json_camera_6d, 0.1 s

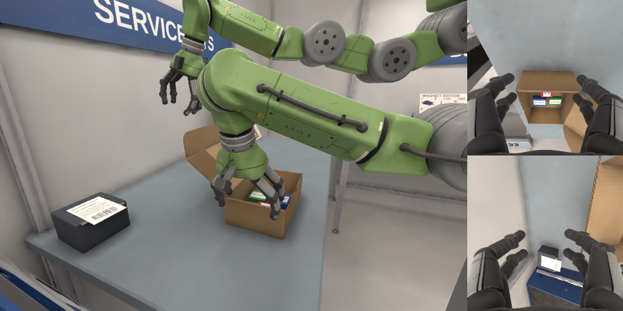R -159 -151 633, -32 84 44, 84 47 -27, 63, tips 18 -39 147, 18 39 147, -18 39 147, -18 -40 146. L 33 97 455, 16 80 58, -90 -12 42, 100, tips 19 58 146, 18 -58 146, -18 -58 147, -18 58 147. Base. Camera 1207, -2 -95 -31
{"right": {"position": [-0.159, -0.151, 0.633], "rotation": [0.431, -0.288, 0.855, 0.843, 0.466, -0.268], "gripper": 0.063, "thumb": [0.018, -0.039, 0.147], "index": [0.018, 0.039, 0.147], "middle": [-0.018, 0.039, 0.147], "ring": [-0.018, -0.040, 0.146]}, "left": {"position": [0.033, 0.097, 0.455], "rotation": [-0.405, 0.592, -0.697, -0.900, -0.121, 0.419], "gripper": 0.100, "thumb": [0.019, 0.058, 0.146], "index": [0.018, -0.058, 0.146], "middle": [-0.018, -0.058, 0.147], "ring": [-0.018, 0.058, 0.147]}, "base": [0.000, 0.000, 0.000]}

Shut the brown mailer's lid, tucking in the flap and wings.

{"right": {"position": [-0.155, -0.117, 0.645], "rotation": [0.431, -0.286, 0.856, 0.845, 0.461, -0.271], "gripper": 0.063, "thumb": [0.018, -0.039, 0.147], "index": [0.018, 0.040, 0.147], "middle": [-0.018, 0.040, 0.147], "ring": [-0.018, -0.039, 0.147]}, "left": {"position": [0.044, 0.107, 0.484], "rotation": [-0.404, 0.595, -0.695, -0.900, -0.124, 0.418], "gripper": 0.100, "thumb": [0.019, 0.059, 0.146], "index": [0.018, -0.057, 0.146], "middle": [-0.018, -0.057, 0.147], "ring": [-0.018, 0.058, 0.147]}, "base": [0.000, 0.000, 0.000]}
